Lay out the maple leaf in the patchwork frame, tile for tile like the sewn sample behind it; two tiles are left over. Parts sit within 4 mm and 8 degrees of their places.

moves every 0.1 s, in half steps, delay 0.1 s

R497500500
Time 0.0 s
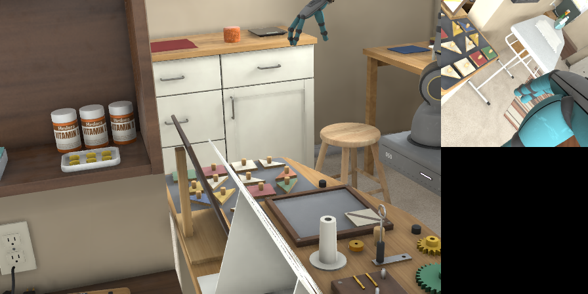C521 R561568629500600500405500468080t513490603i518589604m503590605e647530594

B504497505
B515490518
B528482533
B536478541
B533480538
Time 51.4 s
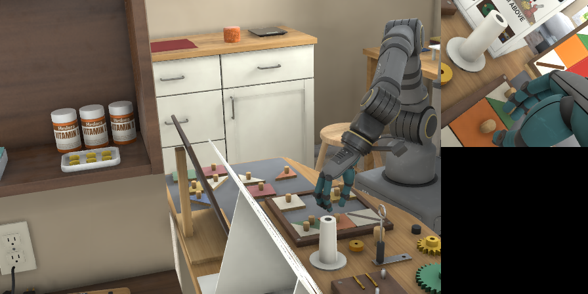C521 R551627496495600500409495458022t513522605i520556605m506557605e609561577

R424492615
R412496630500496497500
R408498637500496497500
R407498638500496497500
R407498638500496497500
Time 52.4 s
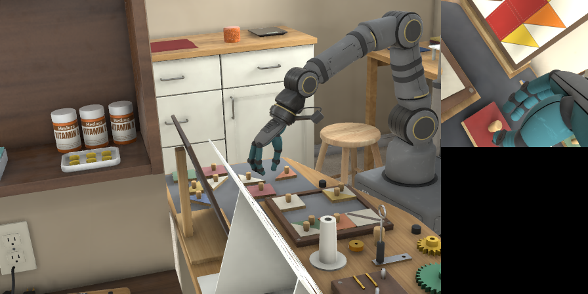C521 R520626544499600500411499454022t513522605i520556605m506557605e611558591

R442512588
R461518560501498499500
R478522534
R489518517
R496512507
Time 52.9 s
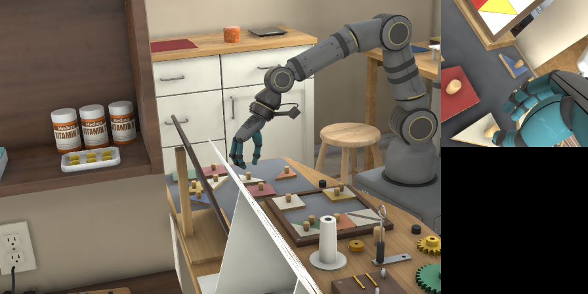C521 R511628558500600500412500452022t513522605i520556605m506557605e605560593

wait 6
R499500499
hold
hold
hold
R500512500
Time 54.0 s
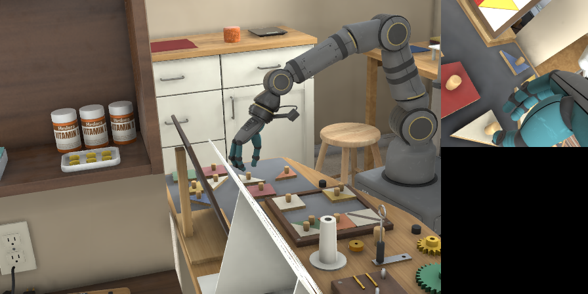C521 R511629558500600500412500452022t513522605i520556605m506557605e604560593

R503526500t500504500i500497500m500497500
R503534500t500506500i500495500m500495500
R501532501t500506500m500495500
R500524500t500506500i500495500m500495500
Rt500505500i500495500m500495500
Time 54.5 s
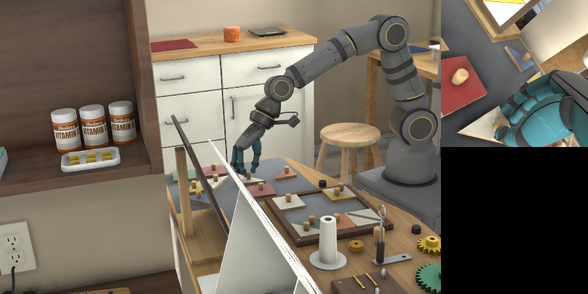C521 R511634558500600500412500452012t513527605i520552605m506552605e604560593

R500508500t500505500i500495500m500495500
Rt500501500i500494500m500499500
Rt500504498i499498499m500498499
Rt501509497i499497499m499496498
Rt501510496i498498498
Rt501507498i499498499m500497499
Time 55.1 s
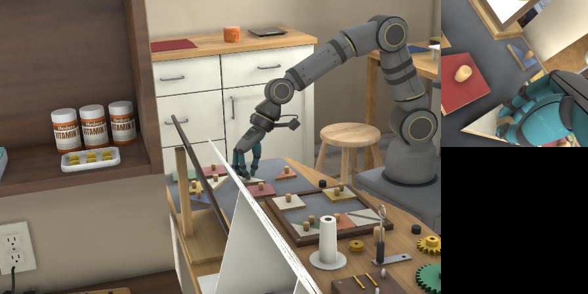C521 R511635558500600500412500452005t513530605i520548606m505549605e603560593

Rt501506498
R499490501
R500480500
R501464496
R505456486
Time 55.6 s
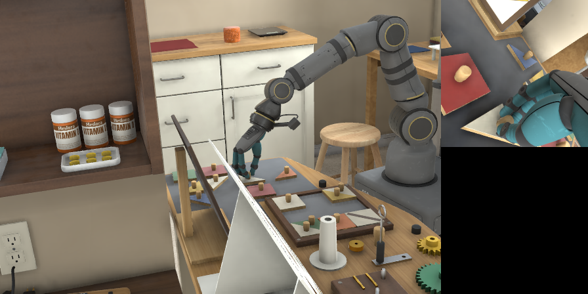C521 R511634558500600500412500452006t513531604i520549606m506549606e604560593

R514452463
R523454439500498500500
R536464409500496500500
R545476385
R554486368500494500500
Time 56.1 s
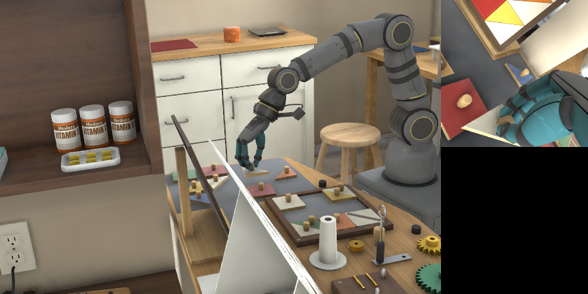C521 R514626551500600500412500452006t513531604i520549606m506549606e607559592

R556492359
R558496358499494499500
R556498359497494500500t500507498i499496498m500496498
R555500364497494500500
R552500369499494501500t500508498
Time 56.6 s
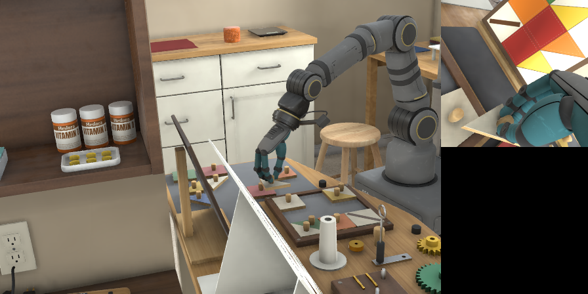C521 R524625525500600500414501449005t513531604i520549605m506549606e606560586

R545506388
R536512412500496500500
R523524442m499496498
R512532467
R505530486
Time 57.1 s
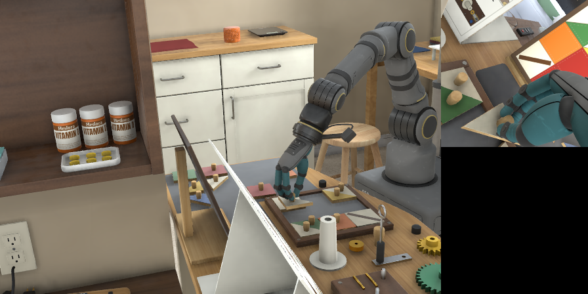C521 R532626504500600500416500446005t513531605i520549605m506549605e603563579

hold
hold
hold
hold
hold
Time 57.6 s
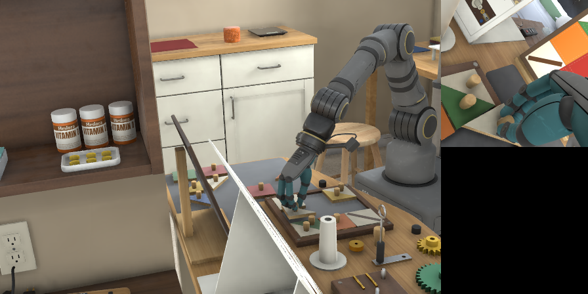C521 R533630502500600500416500446005t512531605i520549605m505549605e603563577

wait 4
R501500501506494500500
R501504501510488501500
R501506501511488500500
R500508503
R499510501
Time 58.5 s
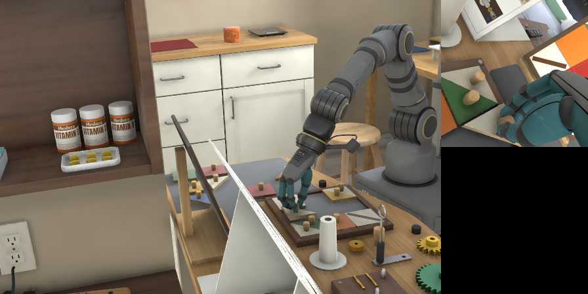C521 R533631503500600504419502442005t512531605i520549605m505549605e602564577

R500512500
R497514497
R496512496t500506498i500497499m500497499
Rt500502500i500499500m500499500
R497504497t500499500i500501500m500501500
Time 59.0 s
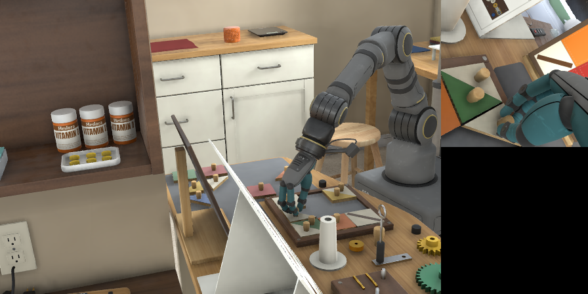C521 R533633502500600505419503441006t512531605i520549605m505549605e601564576

Rt500499500i500502500m500501500
R499502501t500498500i500502500m500502500
Rt500498500i500503500m500503500
Rt500494499i500506500m500506500
Rt500494499
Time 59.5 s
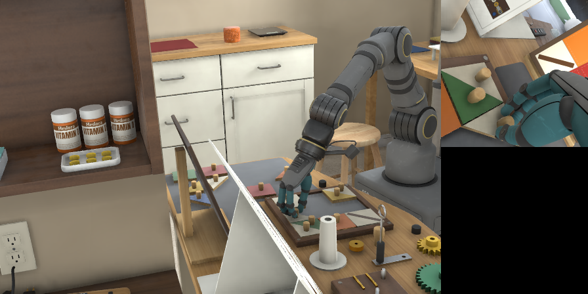C521 R533634502500600505419503441011t512527605i520551605m505552605e601565576

hold
hold
R500486500
R499474501
R496460504
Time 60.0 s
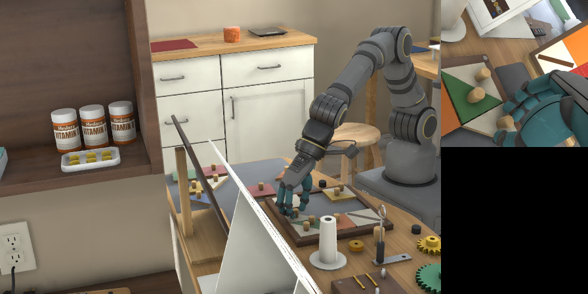C521 R533633502500600505419503441021t512522604i520556605m505556605e601565576

R486458511
R468464527
R447472546499502501500
R420484567
R401492585497502500500
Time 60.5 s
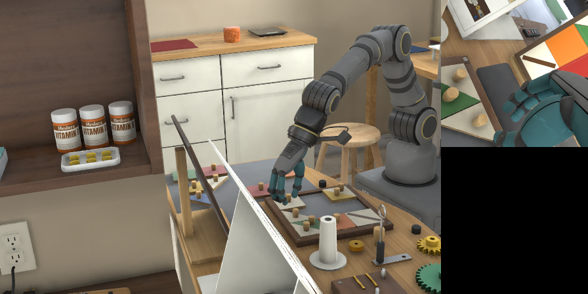C521 R528626506500600505419503442021t512522604i520556605m505556605e601564578

R387498596497502500500
R381500602496502499500
R378498605497504500500e440526536
R377498606497504500500e434532536
R378500607496504501500
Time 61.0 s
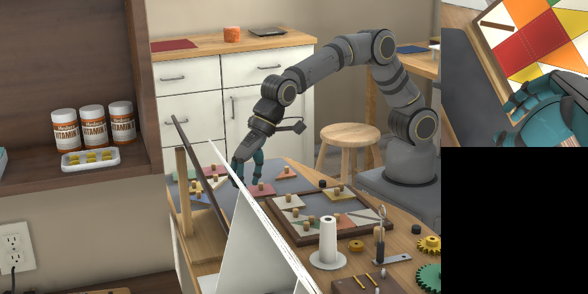C521 R507626524500600503418502443021t512522604i520556605m505556605e593567582

R380500606
R384500602496502501500
R389500596497502500500
R406506582497502500500
R424512566497502500500
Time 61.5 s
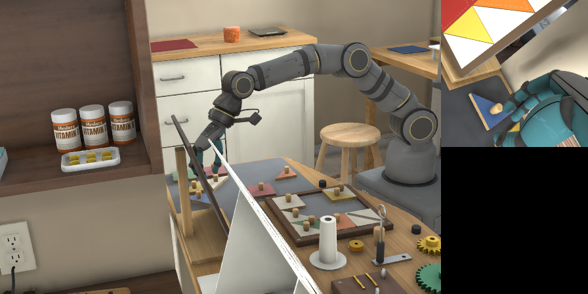C521 R483626545500600501417501444021t512522604i520556605m505556605e577578589

R450520543
R469522526
R486518511
hold
hold
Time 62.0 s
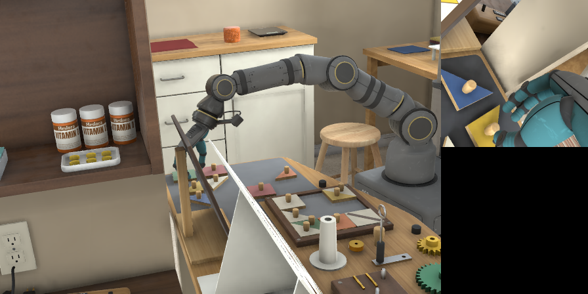C521 R477629550500600500417500445021t512522604i520556605m505556605e572584590

hold
hold
hold
R500514500
R501526501t501502501i500498501m500497500
R501534501t501504501i500496501m500495500
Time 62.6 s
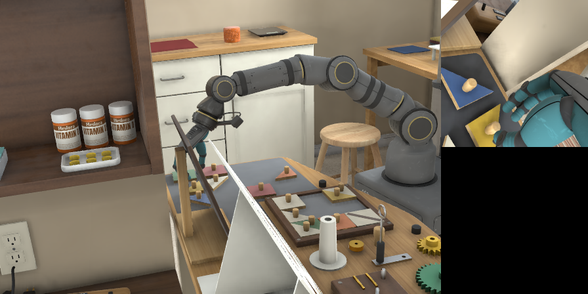C521 R477630550500600500417500445021t512522604i520556605m505556605e572584590

R501532501i500495500m500495500
R500524500t500506500i500493500m501495500
Rt500506500i500493500m501495500
R500508500t500506500i500494500m500495500
Ri499492499m500494499
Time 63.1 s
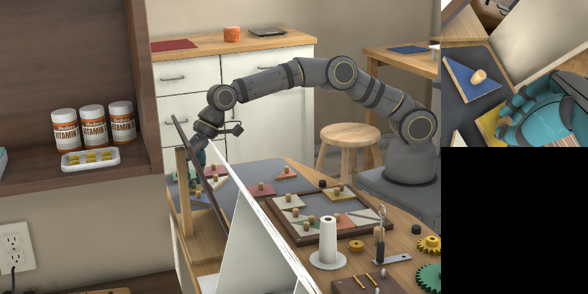C521 R477635550500600500417500445008t513528605i521549606m506549606e572584591

Rt500504499i499496499m500498499
Rt501509497i498495498m500497498
Rt501511496
hold
R500498500t501509497i499495498
R500490500
R500480500
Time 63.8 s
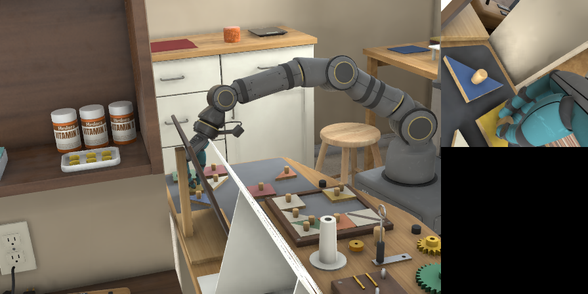C521 R477635550500600500417500445005t513529605i520547606m506547605e572584591

R503464497500498500500
R510454493500492500500
R528450480500480500500
R548454468500464500500
R572464453500446500500
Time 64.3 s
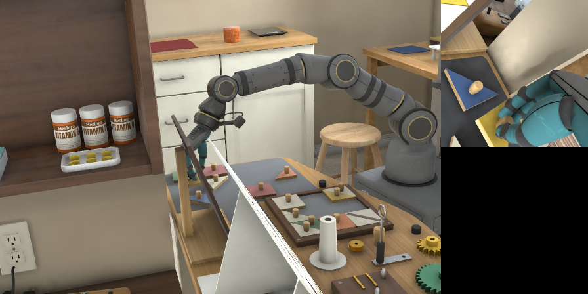C521 R479629549500600500420500441005t513530605i521547606m506548605e572583591

R591474438500432500500
R602484430500422500500
R608492424500418500500
R609496422499416499500
R611500424499416499500
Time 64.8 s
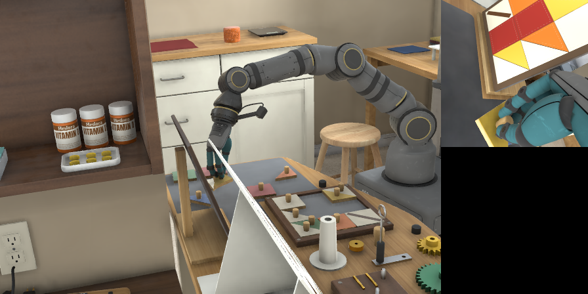C521 R496625537499600501453500412005t513530605i521547606m506548605e577577594

R611500424499416499500
R611500424499416499500
R611500424500416497500
R611500424500416497500
R607498428501418499500
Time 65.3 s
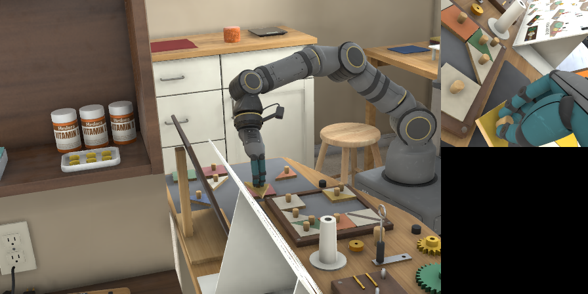C521 R517625522500600500506500400005t513530605i521547606m506548605e577577593

R601500431500424500500
R586504441500436500500
R567510454499448499500
R543524470499466499500
R525534483499478499500
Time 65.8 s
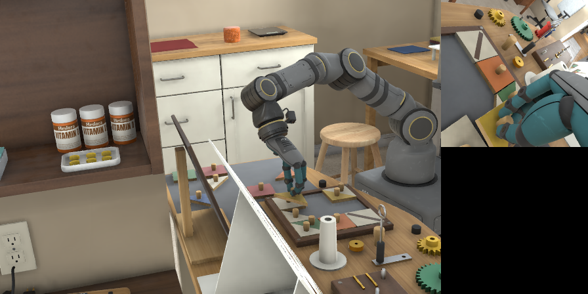C521 R534626510500600500549500413005t513530605i521547606m506548605e575580586

R513530493
hold
hold
R500502500
hold
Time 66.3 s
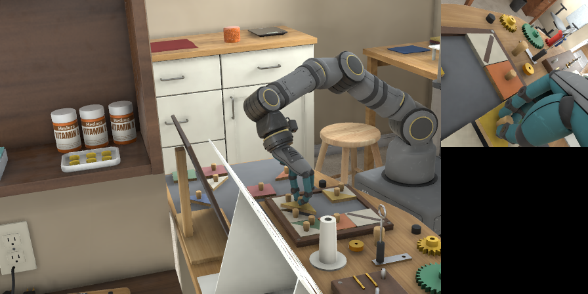C521 R536630508500600500555500416005t513530605i521547606m506548605e574582585

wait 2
R500500503500502497500
R501504504499502496500
R501512504
R501518501
R500518500
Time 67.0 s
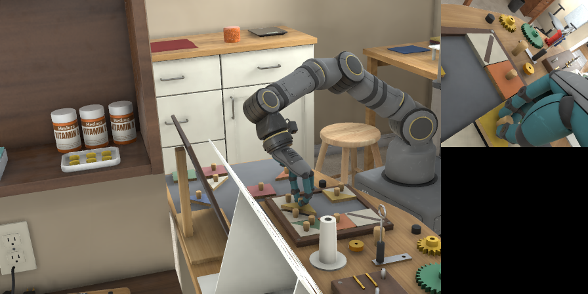C521 R536631509502600499554498416005t513530605i521547606m506548605e574582585

R496514499t502507498i499496499
R494508500t501502500i500499500m500499500
Rt500499500i500501500m500501500
R499502501t499499500i500501500m500502500
Rt500498500i500502500m500502500
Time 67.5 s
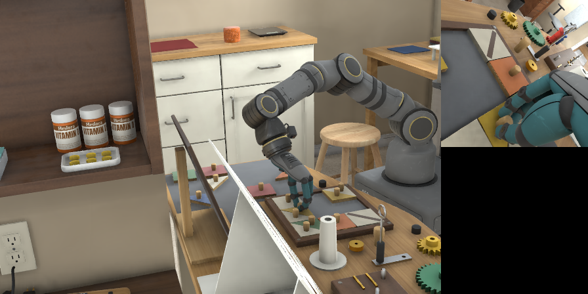C521 R536633508502600499554498416008t513528605i521549606m506549605e573583585

Rt500498500i500502500m500503500
R500500500t500495500i499507500m500506500
Rt500494499i499508499m500507499
Rt500496500i499506499m500505500
hold
R499496501t500499500
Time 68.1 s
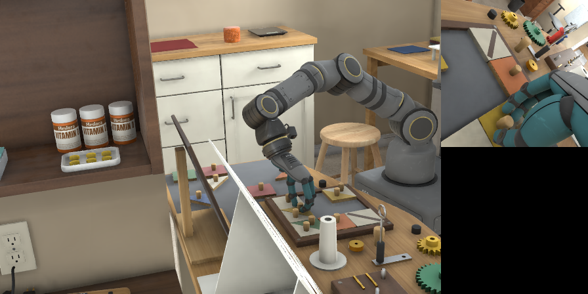C521 R536634508502600499554498416021t513523605i520556606m506556605e573583585

R499486501
R499474501
R496462504500504500500
R492458511500508500500
R475464529500520500500
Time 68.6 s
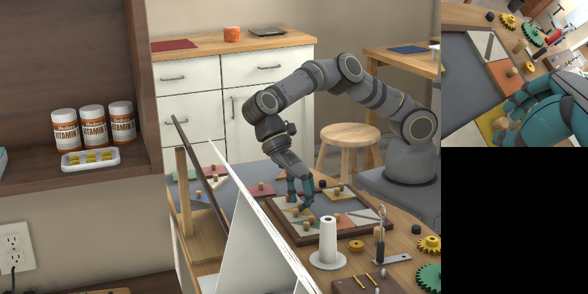C521 R536630509502600499553498415022t512522605i520557605m506557605e574582585

R458474546500534500500
R434484570500552500500
R419492589501566501500
R408496600501576501500
R404498607501580501500
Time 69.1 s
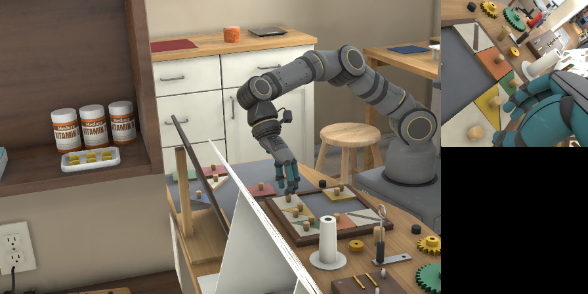C521 R528626517501600499533498406022t512522605i520557605m506557605e576578591

R401498607501580501500
R401498610501580501500
R401500607501580501500
R401498607501580501500
R404500604501578501500
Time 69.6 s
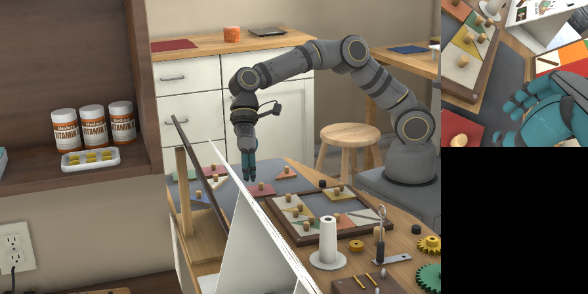C521 R507626539500600499476500403022t512522605i520557605m506557605e581573600

R409500599501574501500
R423504584500562500500
R439510566500550500500
R459518544500534500500
R475522526501520501500
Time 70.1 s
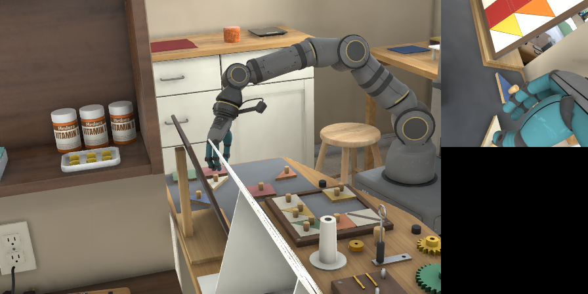C521 R492627556501600499438500422022t512522605i520557605m506557605e581574601

R489518511
R496512504
hold
hold
hold
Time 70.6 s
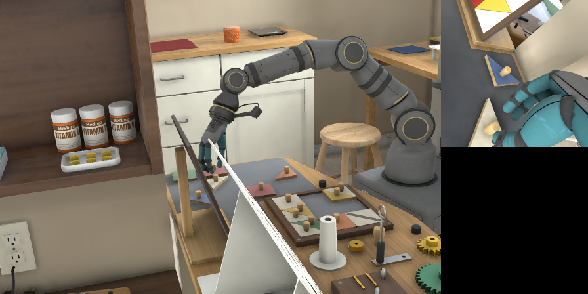C521 R490629558500600500433500426022t512522605i520557605m506557605e580574601

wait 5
R501514499
R501526499t500504500i500497500m500497500
R501534499t500506500i500495500m500495500
R500532500m500494500
R500524500t500505500i500495500m500494500
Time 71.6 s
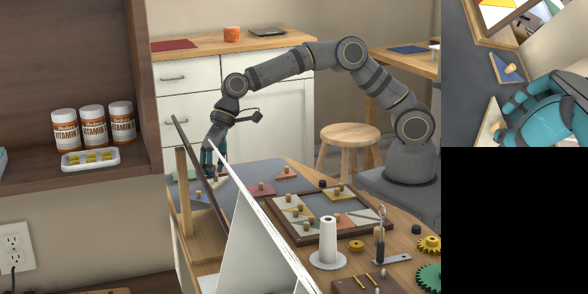C521 R490633558500600500433500426015t513525605i520554605m506553606e580574601

Rt500505500i500495500m500494500
Rt500505500i500495500m500494500
Rt500500499i500495500m500499500
Rt500502499i500498500m499498499
Rt500507498i499498499m499496498
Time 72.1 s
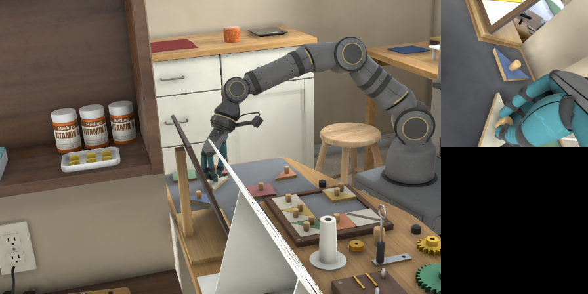C521 R490635558500600500433500426007t513528605i520548606m505548606e580575601

Rt501510498i499498499m499495498
Rt501508498m500496498
hold
R500492500
R500480500
R503466497500504500500
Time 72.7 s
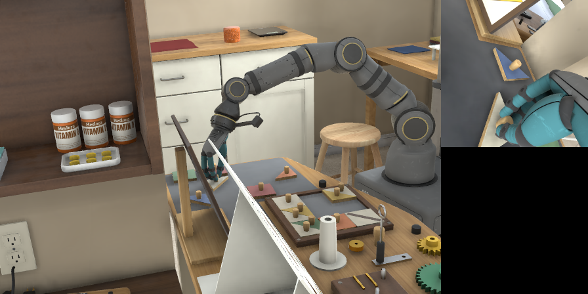C521 R490635558500600500433500426006t513530605i520548606m505548606e580574601

R508454494500508500500
R524452487500520500500
R541452478500532500500
R560464467500550500500
R576474460500562500500
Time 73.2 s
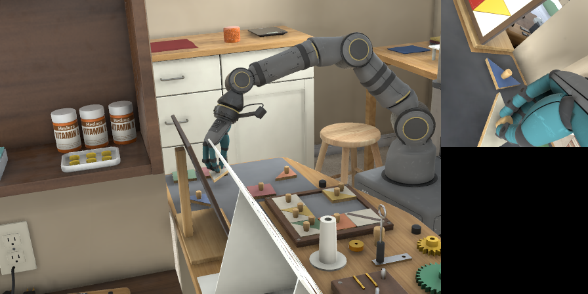C521 R494627556500600500425500433006t513530605i520549606m506548606e587568598

R586486452500572500500t499506498i500497498
R591492449500576500500t499507498i500496498
R594496449500578500500
R594496449500578500500t500509497i499496499m500495498
R591496449500578500500
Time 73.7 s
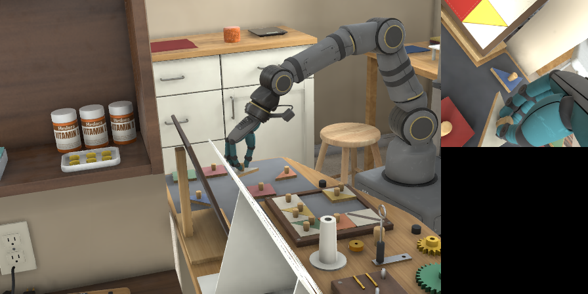C521 R511625547501600501404501474005t512530605i520548605m506548606e605560589

R591498449499578501500
R590498448499578501500
R591498449500580503500
R590498451501580501500
R590498451501578501500
